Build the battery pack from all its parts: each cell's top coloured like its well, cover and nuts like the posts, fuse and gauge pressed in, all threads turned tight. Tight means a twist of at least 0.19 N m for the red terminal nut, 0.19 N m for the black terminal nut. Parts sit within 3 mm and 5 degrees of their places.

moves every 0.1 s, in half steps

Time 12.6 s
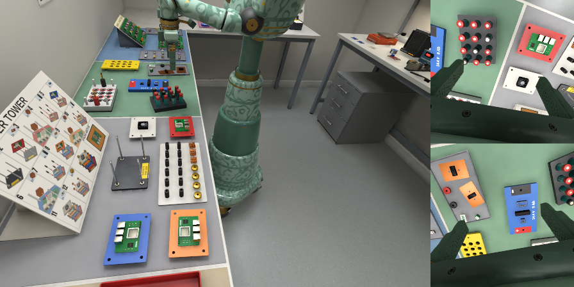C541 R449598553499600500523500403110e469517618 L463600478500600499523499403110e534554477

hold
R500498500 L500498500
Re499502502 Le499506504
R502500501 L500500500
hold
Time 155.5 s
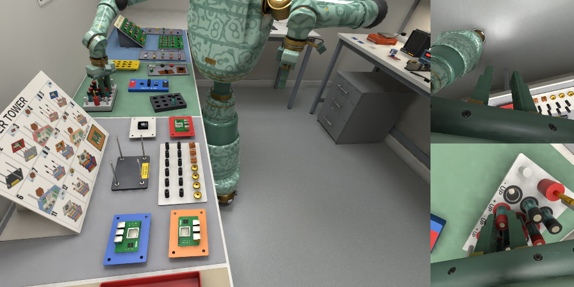C541 R386644491499600499442499418017e393563559 L565595440500600500462500407028e632537468

hold
hold
hold
R502494501
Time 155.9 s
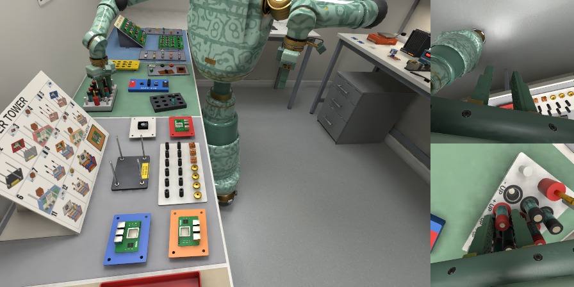C541 R386645492499600499442499418028e393563559 L565595440500600500462500407028e632537468

R502466501
R503438499
R517420500
R540422500501498498500
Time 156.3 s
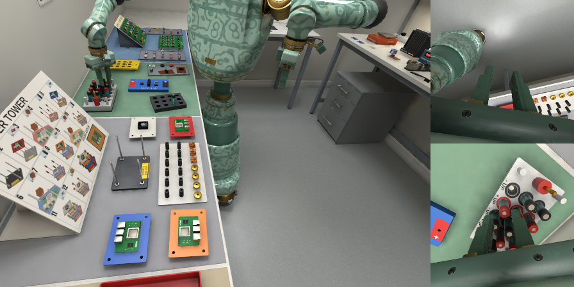C541 R389632491499600499442498418028e391558561 L565595440500600500462500407028e632537468

R568450499501494498500
R590482498502492501500e502504494
R601502498502490501500e506514483
R604508499501490498500
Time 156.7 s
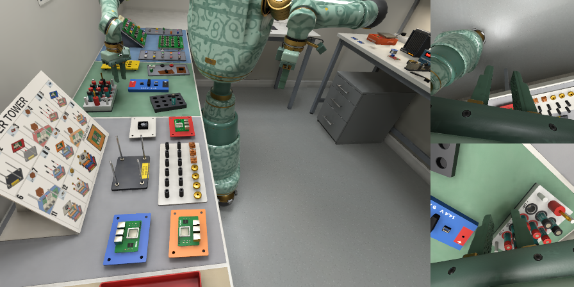C541 R408628491499600499447499415028e391557561 L565595440500600500462500407028e632537468

R604510499501490498500
R603510498501492498500
R603508496500492500500
R603508498500490500500
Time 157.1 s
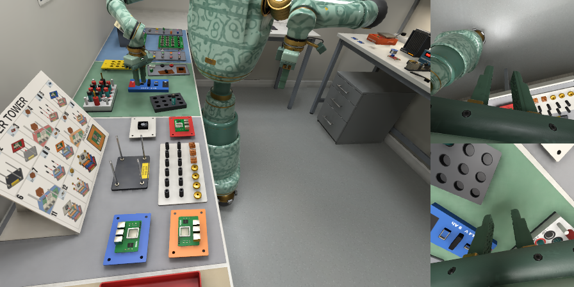C541 R429630490499600499453499412028e393560553 L565595440500600500462500407028e632537468

R604510499501490498500
R603510498501490498500
R603510498500492500500
R599512497500492500500
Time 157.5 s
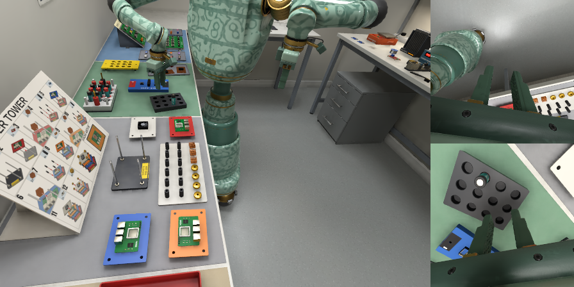C541 R451632490499600500459499409028e400564542 L565595440500600500462500407028e632537468

R585522499501492498500
R564530499501494498500
R534520499
R513506500
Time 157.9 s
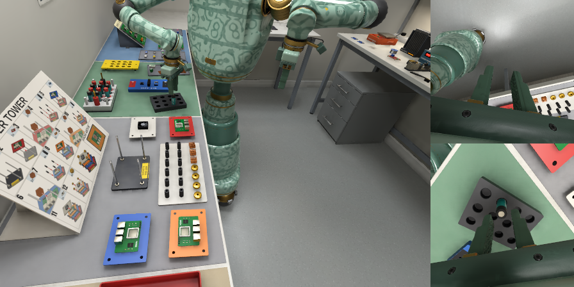C541 R462637489500600500462500407028e407569534 L565595440500600500462500407028e632537468

hold
R499500502500500500500
R499502502
R499516502
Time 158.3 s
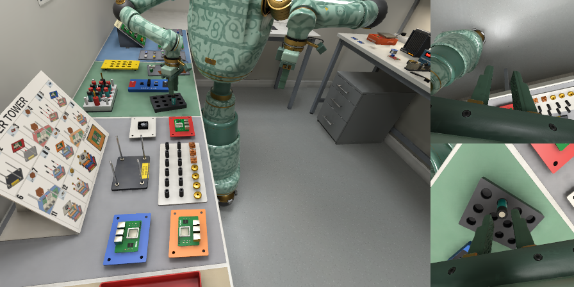C541 R462637490500600500462500407028e407569534 L565595440500600500462500407028e632537468

R497530501500498500500
R499538502
R499536502
R499522502
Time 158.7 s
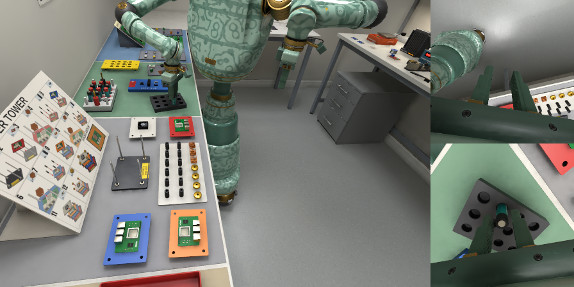C541 R462645490500600500463500407028e408572534 L565595440500600500462500407028e632537468

hold
hold
R500500500
R500500500500500500481
hold
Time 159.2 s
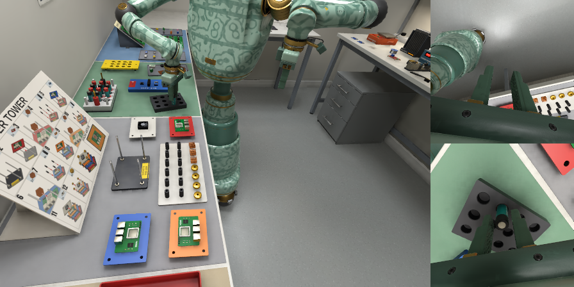C541 R462645490500600500463500407017e408573535 L565595440500600500462500407028e632537468

hold
hold
R500494500
R500464500e493488502
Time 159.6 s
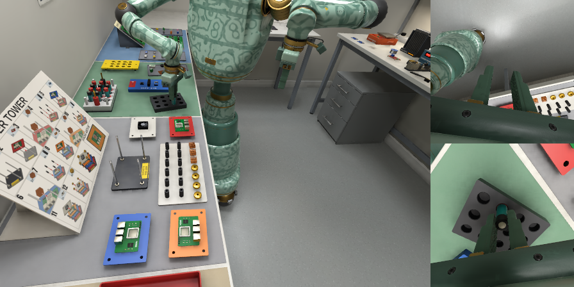C541 R462644490500600500463500407017e408573535 L565595440500600500462500407028e632537468

R494432500
R471420498500504500500
R442426496500506500500
R413450494500508500500
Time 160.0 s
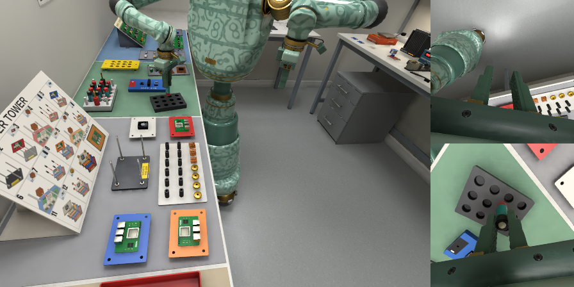C541 R454629489500600499460500408017e403564537 L565595440500600500462500407028e632537468

R397476491500510500500
R389488490502510501500
R388490492502510501500
R389490490500510500500
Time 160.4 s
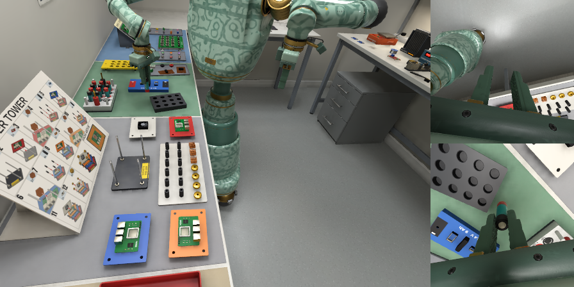C541 R431626487500600500454501411017e395559548 L565595440500600500462500407028e632537468

R389490490500510500500
R391490491499510502500
R391490491499512502500
R388492492499512502500
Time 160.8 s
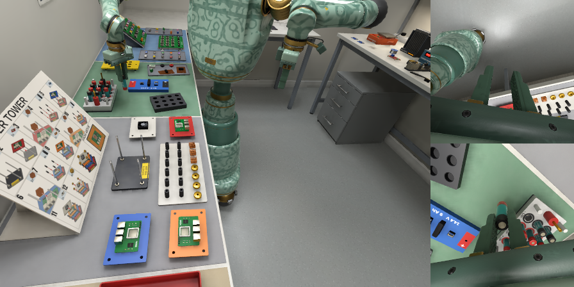C541 R407624485500600500447501415017e392555554 L565595440500600500462500407028e632537468

R391492491499510502500
R403502493499508502500
R425512495500506500500
R459512496500504500500
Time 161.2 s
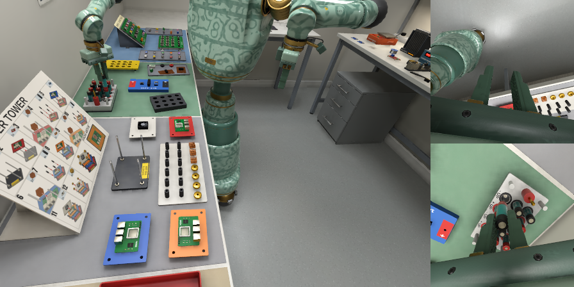C541 R388625484501600500442501418017e392555554 L565595440500600500462500407028e632537468

R485504499
R500500500
hold
R502504501
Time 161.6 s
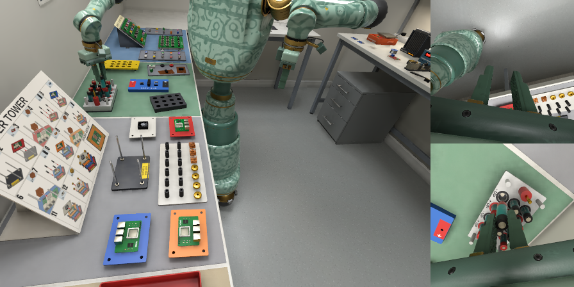C541 R388626483500600500442500419017e392555554 L565595440500600500462500407028e632537468

R500530500499500502500
R499558502
R499568502497500501500
R500562500497500501500
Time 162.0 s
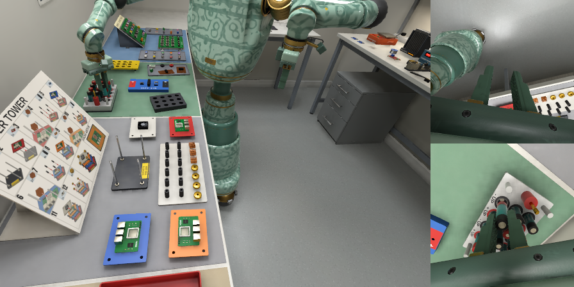C541 R388637483499600499442499419017e394560553 L565595440500600500462500407028e632537468

R500552500
R502540501
R500522500
hold
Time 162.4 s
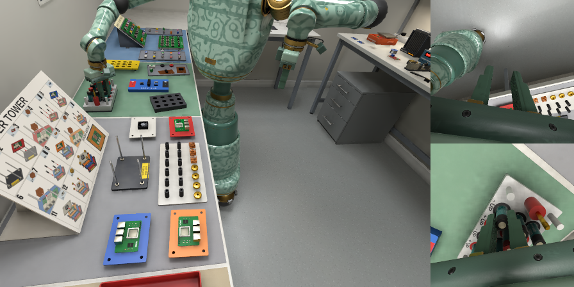C541 R388644483499600499442499419017e395565552 L565595440500600500462500407028e632537468

hold
hold
R500500500500500500510
R500500500500500500509
hold
